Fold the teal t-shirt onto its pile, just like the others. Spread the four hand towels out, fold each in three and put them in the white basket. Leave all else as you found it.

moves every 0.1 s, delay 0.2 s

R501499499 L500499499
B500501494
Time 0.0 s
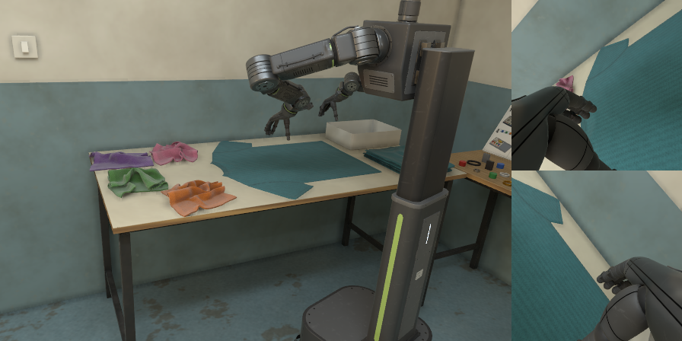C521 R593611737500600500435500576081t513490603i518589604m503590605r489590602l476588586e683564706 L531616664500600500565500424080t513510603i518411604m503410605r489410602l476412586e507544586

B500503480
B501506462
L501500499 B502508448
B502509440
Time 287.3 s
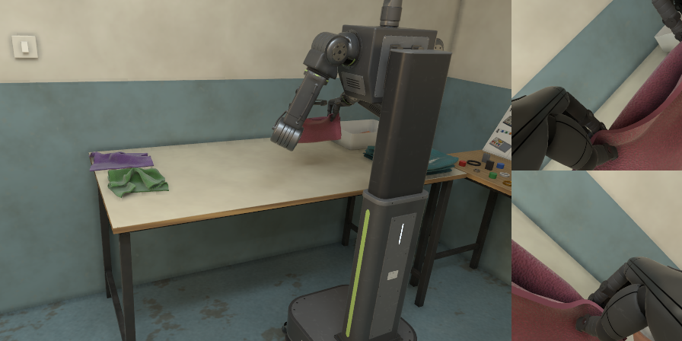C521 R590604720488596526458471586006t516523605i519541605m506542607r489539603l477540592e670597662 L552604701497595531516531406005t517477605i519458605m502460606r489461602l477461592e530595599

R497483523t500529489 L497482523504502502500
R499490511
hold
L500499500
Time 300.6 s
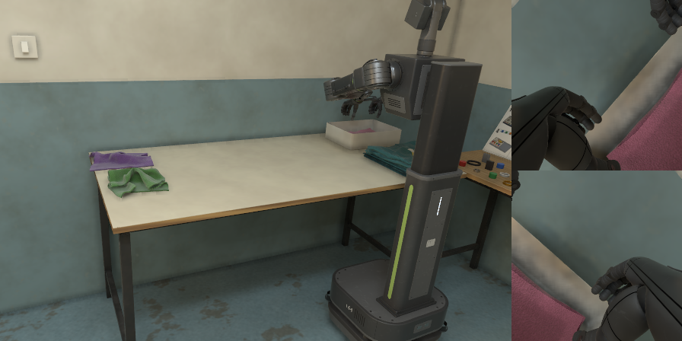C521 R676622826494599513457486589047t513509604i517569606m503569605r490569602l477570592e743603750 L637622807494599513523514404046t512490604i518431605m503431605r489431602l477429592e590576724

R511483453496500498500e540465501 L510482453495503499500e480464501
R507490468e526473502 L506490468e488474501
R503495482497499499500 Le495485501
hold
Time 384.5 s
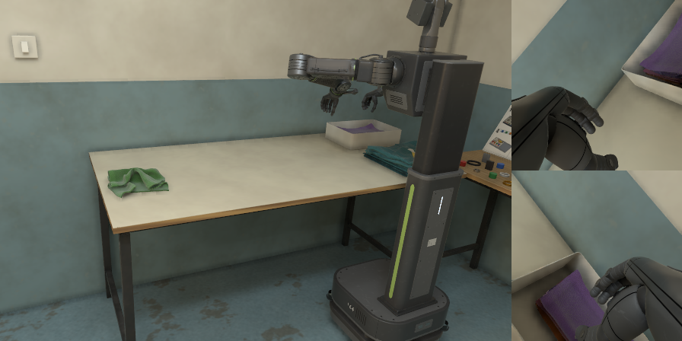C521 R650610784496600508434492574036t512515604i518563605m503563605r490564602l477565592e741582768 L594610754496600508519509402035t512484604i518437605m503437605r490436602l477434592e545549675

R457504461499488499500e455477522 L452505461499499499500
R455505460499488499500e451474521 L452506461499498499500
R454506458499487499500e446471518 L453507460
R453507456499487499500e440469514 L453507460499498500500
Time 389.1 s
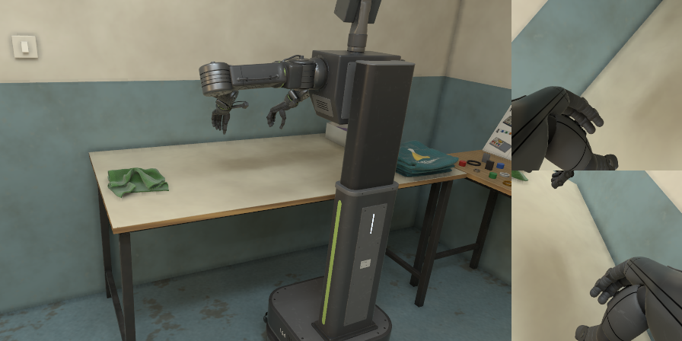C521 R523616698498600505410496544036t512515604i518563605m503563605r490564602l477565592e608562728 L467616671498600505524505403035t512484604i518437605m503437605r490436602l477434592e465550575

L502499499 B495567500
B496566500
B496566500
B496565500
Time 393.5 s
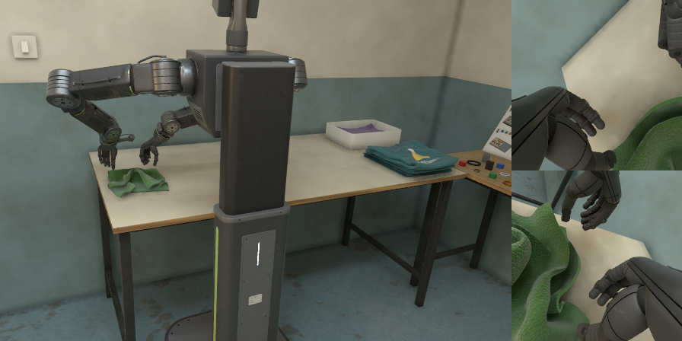C521 R401650654503600499406504533031t512518604i518561606m503561605r490561602l477563592e492581657 L366650642502600497543497410026t513480604i518441605m503441605r490441602l476439592e362560562

R500517500e500520486 L502517496
R501517500e500519486 L503516495
R502514500e500515488 L503513494
R502511500 L503510495
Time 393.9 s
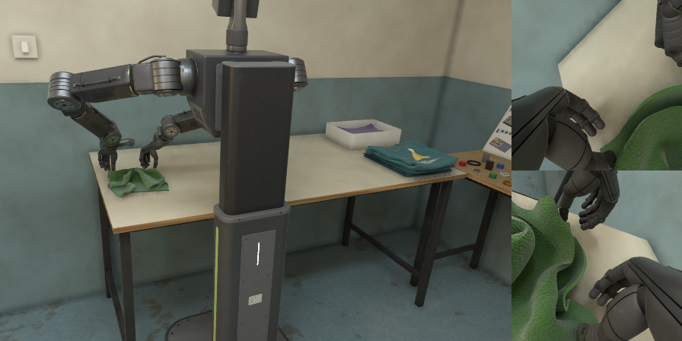C521 R400655654504600499406504533031t512518604i518561606m503561605r490561602l477563592e492586654 L367655640502600497543497410026t513480604i518441605m503441605r490441602l476439592e362563563

R502509499 L503509496
R501507499 L502507498
R501504499 L502505499
Lt500500501
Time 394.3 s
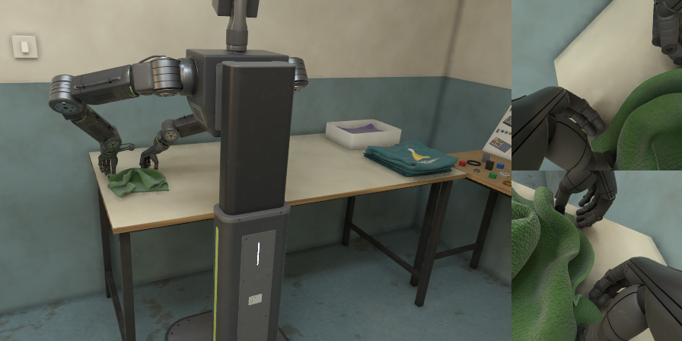C521 R400658654504600499406504533031t512518604i518561606m503561605r490561602l477563592e492589651 L367658639502600497543497410026t513480604i518441605m503441605r490441602l476439592e363565563

R501502500 L501502499r500501500l500502500
R501502500 Lt501496500i500503500m500501500r500505500l500506500
Rt501500500 Lt501494499i500504499m500502500r500506500
Lt501496499
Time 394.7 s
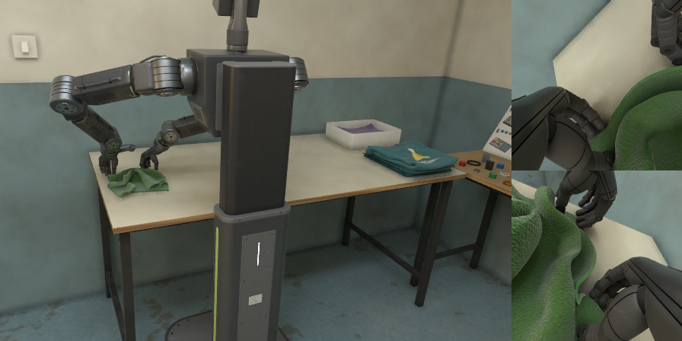C521 R400659654503600499406504533031t512518604i518561606m503561605r490561602l477563592e492589651 L368659639502600497543497410025t512479604i518441605m503441605r490442602l476441592e363565563

Lt501498500i500501500r500503500l501502500
Ri500500499
Rt501504500i500495499m500497500r500496500l500496500 Lt500497500i500501500m500501500
Ri500495500m500495500r500495500l500495500 Lt501490498i500505499m500503499l500501500
Rt500504500r500495500l500495500 Lt502482495i499509498m500505499r500501500
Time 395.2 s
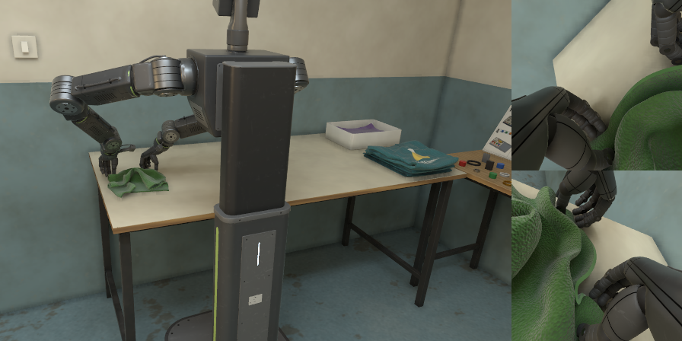C521 R400659654503600499406504533030t512518604i518560605m503560605r490560602l477562592e492589651 L368659639502600497543496410021t512477604i518444605m503443605r490447602l477445592e363565564

Rt500504500i500496500m500495500r500495500l500495500 Lt502482494i499509498m500505499r500502500l500502500
Rt500505500i500495500m500495500r500495500l500495500 Lt502487495i500508498m500505499r500503500l500502500
Ri500495500m500495500r500495500l500495500 Li500507498m500504499r500503500l500503500
Rt500506500i500495500m500495500r500495500l500495500 Lt502491497m500503499r500503500l500503500
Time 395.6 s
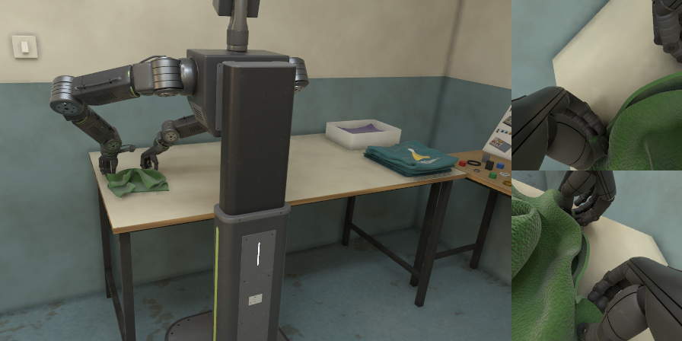C521 R400659654504600499406504533023t512519605i518554605m503554605r490553602l477556592e492589651 L367659639502600497543497410002t513464601i517450604m503449604r490449602l477447592e363566564

Rt500501500i500495500m500495500r500495500l500495500 Li499507498m500503500
Ri500495500m500495500r500495500l500495500 Li499508498r500502500l500502500
Ri500494500m500495500r500495500l500495500 Lt501490496m501504499l500502500
Ri500494500m500495500r500495500l500495500 Li500509497r500502500l500502500
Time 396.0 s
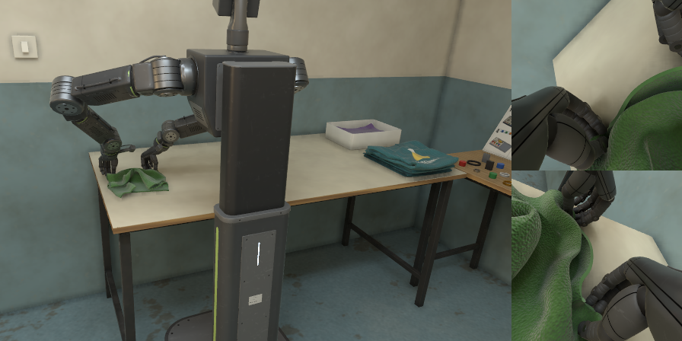C521 R400659654504600499406504533016t512520605i518548606m503548605r490547602l477549592e492589651 L367659639502600497543497410001t513464601i517450604m503450604r490452602l477450592e363566563

Ri500494499m500494500r500495500l500495500 Lt502489496i500509497m500504499
Ri500493498m500494500r500495500l500494500 Lm500504499l500501500
Ri500494498m500493499r500495500 Ll500501500
Rt501510498i499497499m500498498 Lt502488495i500510496m500505498r500501500l500501500
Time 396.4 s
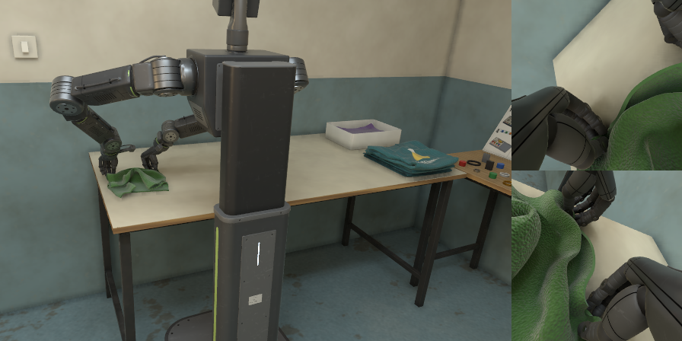C521 R400659654504600499406504533010t512519605i518541605m503543606r490541603l476543592e492589651 L367659639502600497543497410001t513464602i517451605m503450604r490454602l477452592e363565563

Rt502518496i499495498m501497497 Ll500501500
Rt503526492i499491496m501496497
hold
Ri499490495m500494497 Lr500501500
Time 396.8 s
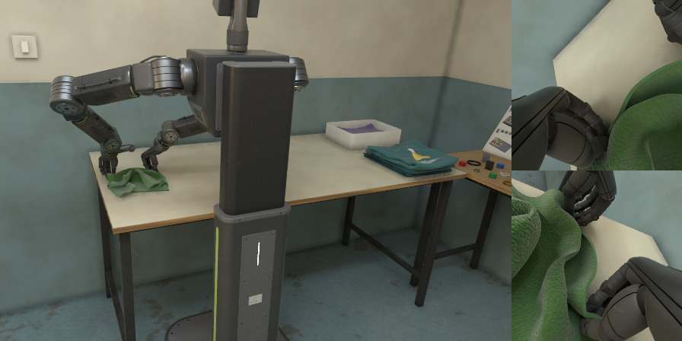C521 R400659654504600499406504533003t513525604i517539605m504541605r490538603l477540592e492589651 L367659639502600497543497410000t514464602i518451605m503451604r490455602l477453592e363565563

Rt502521493i499489495m500493497
hold
Rt502522492
Rt502523492i499488494m501493497
hold
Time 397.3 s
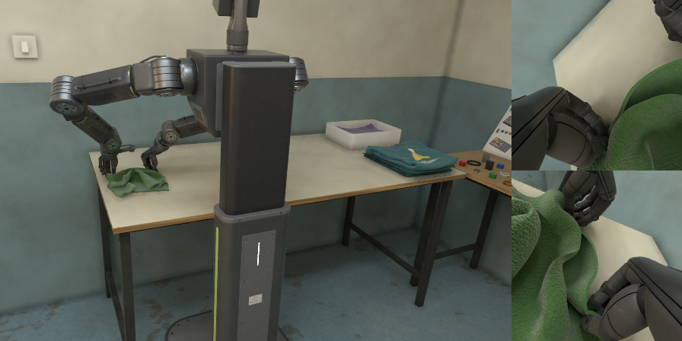C521 R400659654504600499406504533001t513526604i517540605m502540606r489538603l477540592e492589651 L367659639502600497543497410000t514464602i518451605m503451604r490456602l477454592e363565563

hold
Ri499487494m502493496
R501500500 L501499499
R501494500e499494499 L501494499e500492503
R501486499t502523491e499485499 L501485499e500483503
R501475499e500476500 L501474500e500475502
R502467499e501471502 L502466499e499470500
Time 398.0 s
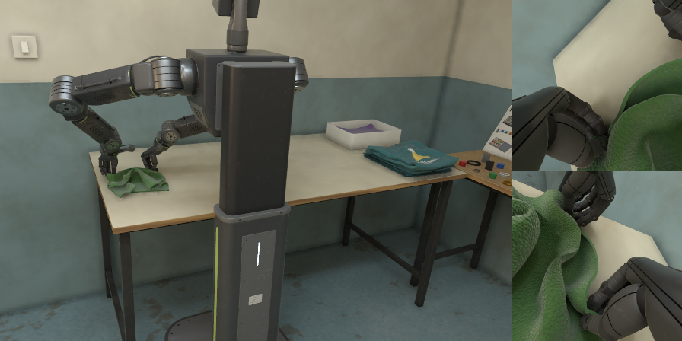C521 R400658654504600499406504533000t513527604i519539605m502539605r490538603l477540592e492588651 L367658639502600497543497410000t514464602i519451605m503451604r490456602l477454592e363563564

R502467499m502494497e500471501 L502466499e500470500
R502469499e499471500 L501469499e500471501
R501470499e499471499 L501471500e500472502
R501470500e499471499 L501471500e500472502
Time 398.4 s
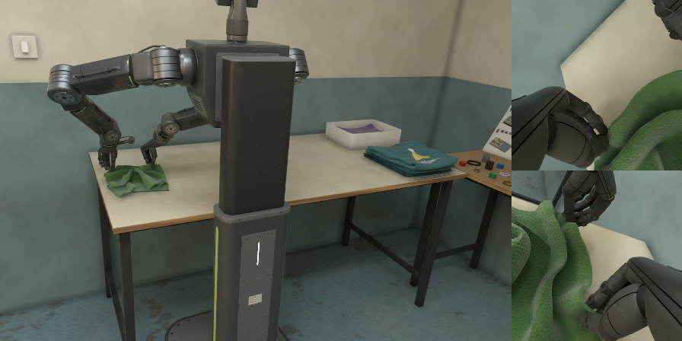C521 R400648654503600499406504533000t514527604i519539605m503538605r490538603l477540592e493578652 L367648639502600497543497410000t514464602i519451605m503451604r490456602l477454592e363554563

R501472500e498472499 L501472500e501473502
R502478500e497474497 L502477499e501476504
R502487499e497483496
hold
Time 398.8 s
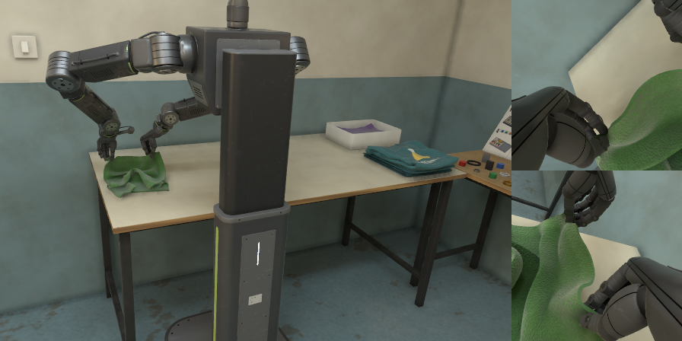C521 R400639654503600499406504533000t514528604i519539605m504538605r490538603l477540592e492569652 L367639639502600497543497410000t514464602i519451605m503451604r490456602l477454592e363545563

hold
hold
hold
hold
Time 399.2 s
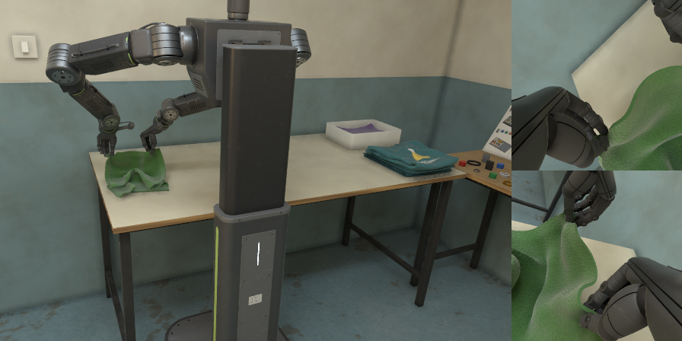C521 R400637654503600499406504533000t514528604i519539605m504538605r490538603l477540592e492567651 L367637639502600497543497410000t514464602i519451605m503451604r490456602l477454592e363543564

hold
R504490502501504501500 L501490499501500501500
R507480505502509502500 L501480499503499502500
R510468509504515504500 L502468500505499503500
R513459512506519505500 L504460500507500503500
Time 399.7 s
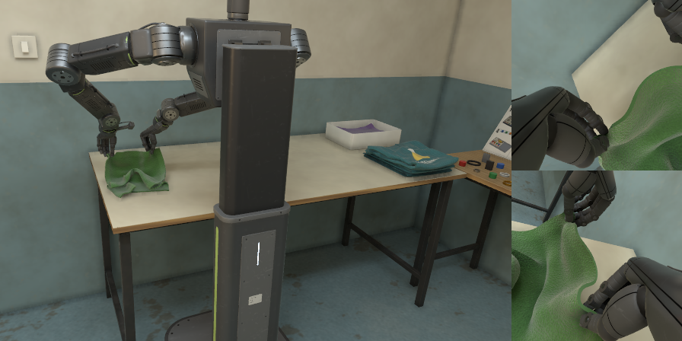C521 R400636654503600499406503535000t514528604i519539605m504538605r490538603l477540592e493567652 L367636639501600498543497410000t514464602i519451605m503451604r490456602l477454592e363542562

R515453514507520506500 L504455500508500504500
R516451515508519506500e515491515 L505453500509500504500
R516450515509518507500e514489515 L507451504510500505500
R516449514510516507500 L509451507510500505500
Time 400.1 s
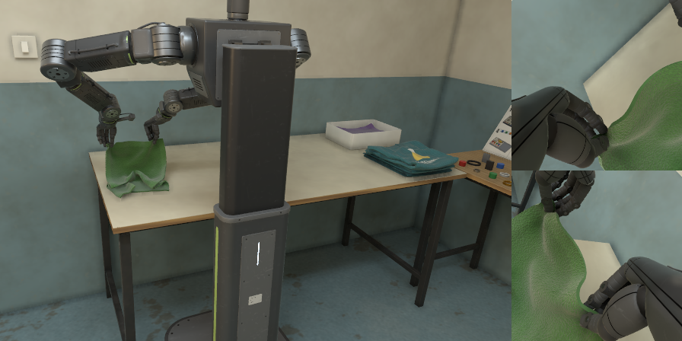C521 R404623658498600505415496553000t514528604i519539605m504538605r490538603l477540592e499566657 L368623639497600505544506410000t514464602i519451605m503451604r490456602l477454592e361538555

R516449514510515507500 L511450511511500505500
R517448514510514508500 L513450513511500505500
R518450515510513508500e509487512 L515450516512500505500
R518450516511511508500e507463522 L516451517512500505500
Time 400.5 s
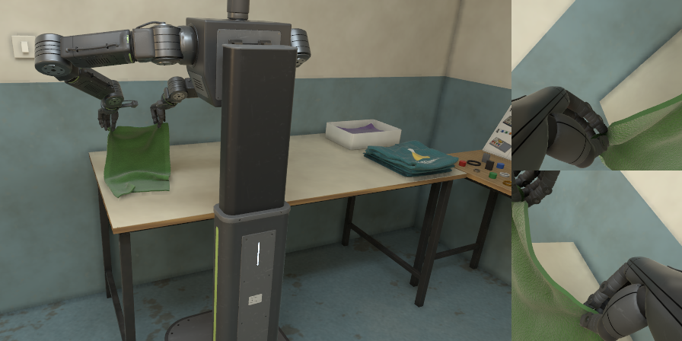C521 R408607664492598516427483566000t514528604i519539605m504539606r490538603l477540592e504562662 L370608642492598516543518412000t514463601i519450605m503451604r490456602l477454592e361534550

R518452517511509507500e501434529 L517453518511500505500
R520453520510508507500e500414530 L517454520511500505500
R521455523509508507500e502414523 L518455522511500505500e499493515
R523455526509507507500e507422515 L519456524511500505500e499493520
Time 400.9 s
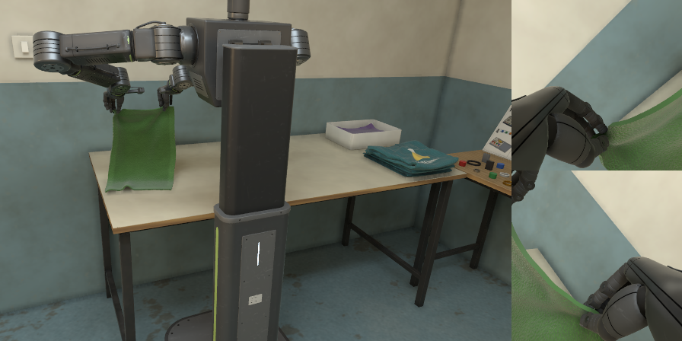C521 R413591669485594529438468571000t514528604i519539605m504539606r490538603l477540592e505546670 L375592648486595528542532415000t514463601i519450605m503451604r490456602l477454592e361532551

R523456527509506507500e511435509 L521457525511500505500
R524456528509506506500e516444506 L522458527511501506500
R524458529509505506500e518450503 L523458529511500505500
R524459529509505506500e518451500 L524460530510500505500
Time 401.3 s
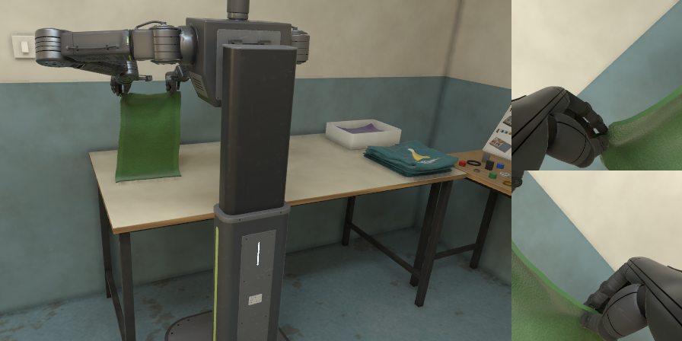C521 R420577678480589540446456572000t514528604i519539605m504539606r490538603l477540592e509523674 L380578657481590540540544419000t514463601i519450605m503451604r490456602l477454592e360530558

R525461530509504506500t501522492e520454498 L525461531510500505500
R526462530508504506500e525465499 L526463531509500505500
R527464531507504506500e530475500 L528464531509500504500
R529465531507503506500 L529466531508500504500i498511496
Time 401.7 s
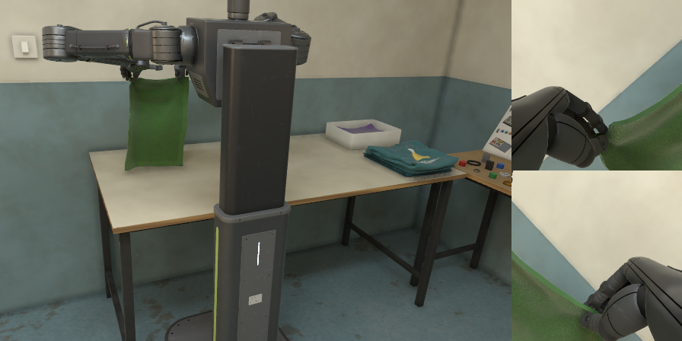C521 R427563688476583550453445569000t514528604i519540605m504539606r490538603l477540592e516508674 L387565667476584549537555425000t514463601i519450605m503451604r490456602l477454592e362528569

R531468532507503505500 L531468532508500503500
R532470531506503505500 L532471532507500503500
R529476528505502504500e533493499 L529476528506500503500
R524481522504501503500 L524482522l500501500
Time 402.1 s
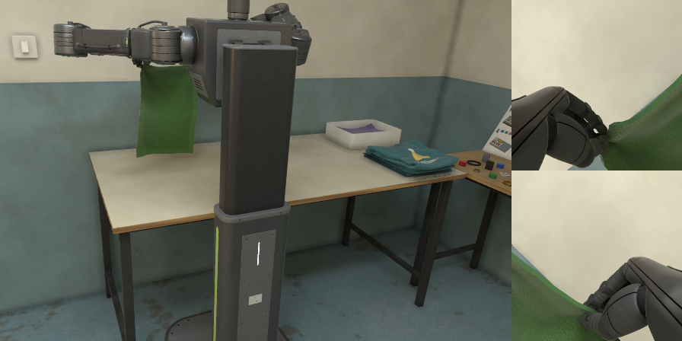C521 R435552699472578557459437566000t514529604i519540605m504539606r490538603l477540592e528504675 L395554678472578556534563430000t513463601i517450605m503451604r490456602l477454592e365527582

R515488513 L515488513503500501500
hold
R502497500501501500500
hold
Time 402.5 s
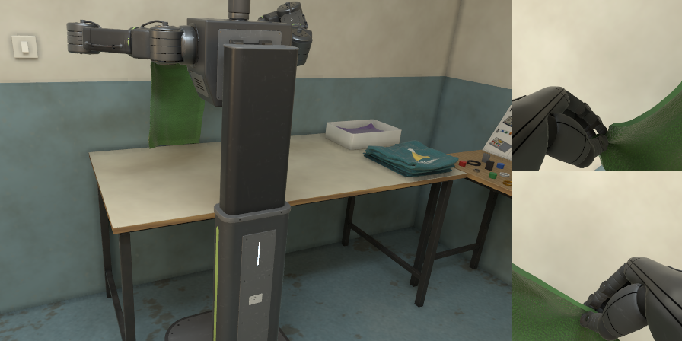C521 R442546706471574560462433564000t514529604i519540605m504539606r490538603l477540592e535502674 L403548686471575559533566433000t513463601i517450605m503451604r490456602l477454592e369526590

hold
hold
hold
hold
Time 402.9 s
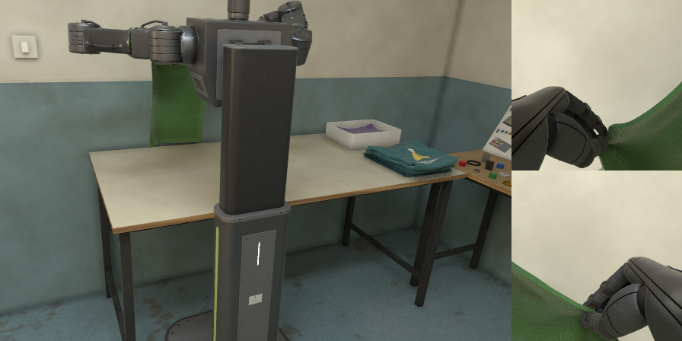C521 R442546706471574561463433564000t514529604i519540605m504539606r490538603l477540592e535502674 L402548686471575560533567433000t513463601i517450605m503451605r490456602l477455592e369526590

hold
hold
hold
hold
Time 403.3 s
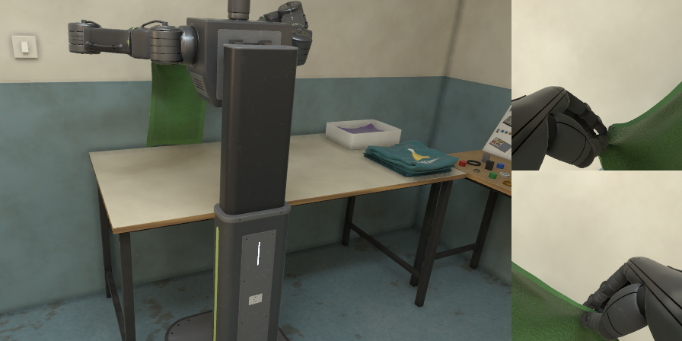C521 R443546707471574561463433564000t514529604i519540605m504539606r490538603l477540592e535502674 L403548686471575560533567433000t513463601i517450605m503451605r490456602l477455592e369526590

hold
hold
hold
hold
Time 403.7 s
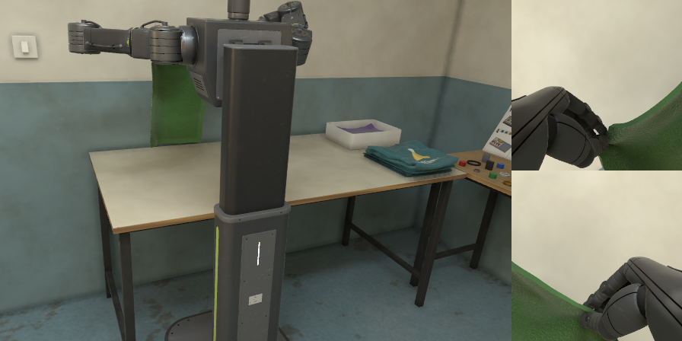C521 R443546707471574561463433564000t514529604i519540605m504539606r490538603l477540592e535502674 L402548686471575560533567433000t513463601i517450605m503451605r490456602l477455592e369526590

hold
hold
hold
hold
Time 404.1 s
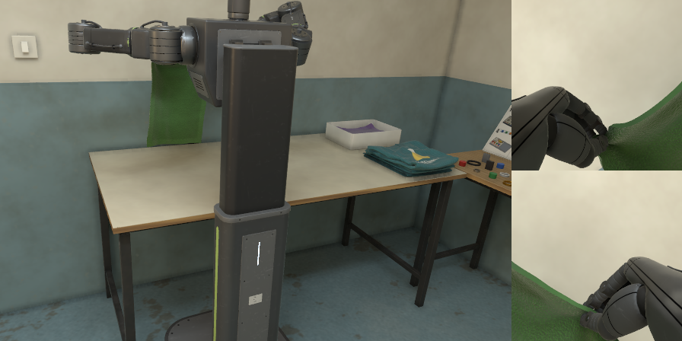C521 R443546706471574561463433564000t514529604i519540605m504539606r490538603l477540592e535502674 L402548686471575560533567433000t513463601i517450605m503451605r490456602l477455592e369526590

hold
hold
hold
hold
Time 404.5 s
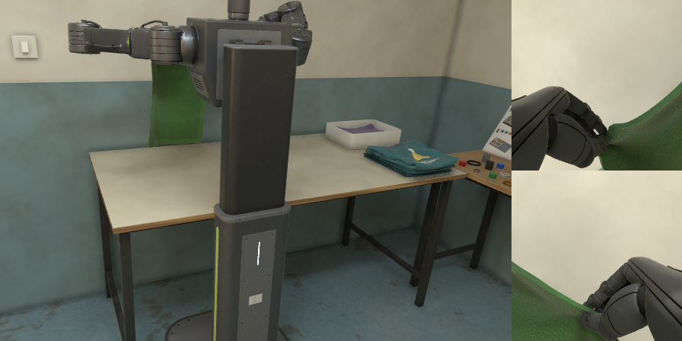C521 R443546706471574561463433564000t514529604i519540605m504539606r490538603l477540592e535502674 L403548686471575560533567433000t513463601i517450605m503451604r490456602l477455592e369526590

hold
hold
hold
hold
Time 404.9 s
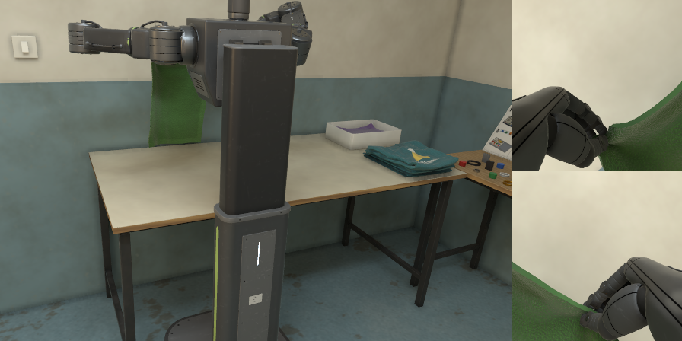C521 R443546706471574561463433564000t514529604i519540605m504539606r490538603l477540592e535502674 L403548686471575560533567433000t513463601i517450605m503451605r490456602l477455592e369526590

hold
hold
hold
hold
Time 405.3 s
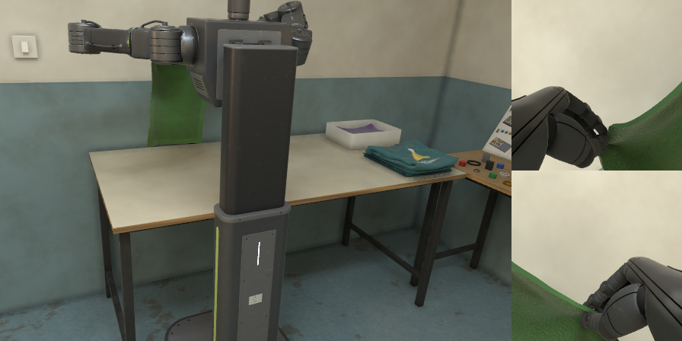C521 R443546706471574561463433564000t514529604i519540605m504539606r490538603l477540592e535502674 L403548686471575560533567433000t513463601i517450605m503451605r490456602l477455592e369526590

hold
hold
hold
hold
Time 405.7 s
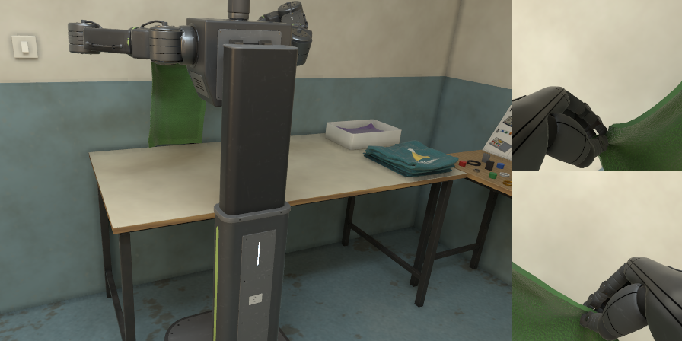C521 R443546706471574561463433564000t514529604i519540605m504539606r490538603l477540592e535502674 L403548686471575560533567433000t513463601i517450605m503451604r490456602l477455592e369526590

B500499500
B499495500
B498488500
B498480500
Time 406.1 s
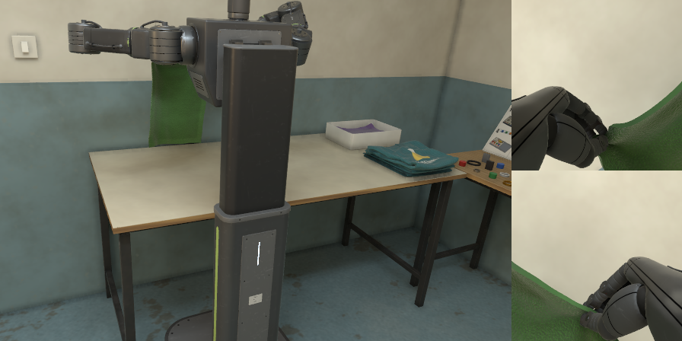C521 R443546707471574561463433564000t514529604i519540605m504539606r490538603l477540592e535502675 L403548686471575560533567433000t513463601i517450605m503451605r490456602l477455592e369526590

B497472500
B496465500
L504499500500500501500 B495459500
B494453500
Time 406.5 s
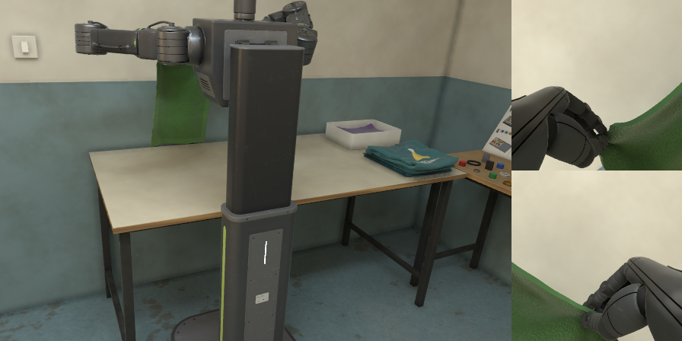C521 R451546709471574561463433564000t514529604i519540605m504539606r490538603l477540592e546502678 L411548689471575560533567433000t513463601i517450605m503451604r490456602l477455592e380526594

B493447501
B493442501
B493438500
B492435500
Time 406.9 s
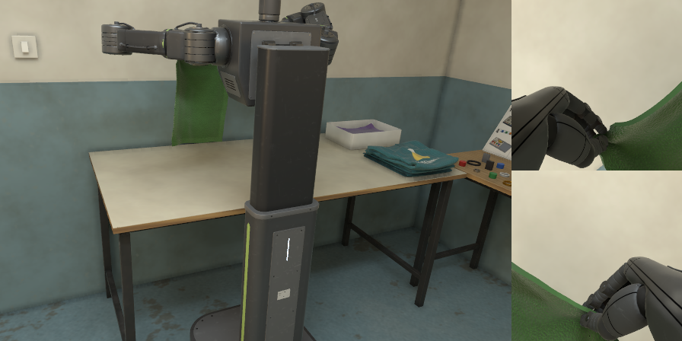C521 R471546716471574561463433564000t514529604i519540605m504539606r490538603l477540592e566502685 L431548695471574560533567433000t513463601i517450605m503451605r490456602l477455592e401526601

R503500501 B491433500
B491431500
B492431500
L501499499 B492431501
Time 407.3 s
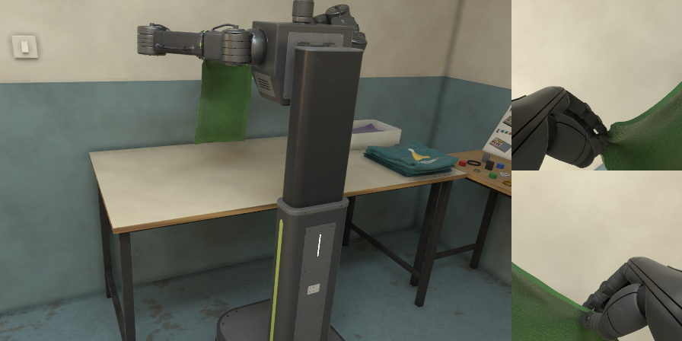C521 R498546725471574561463433564000t514529604i519540605m504539606r490538603l477540592e594502694 L458548704470574560533567433000t513463601i517450605m503451605r490456602l477455592e428526610

B492432501
B492434500
B492437500
B492440500
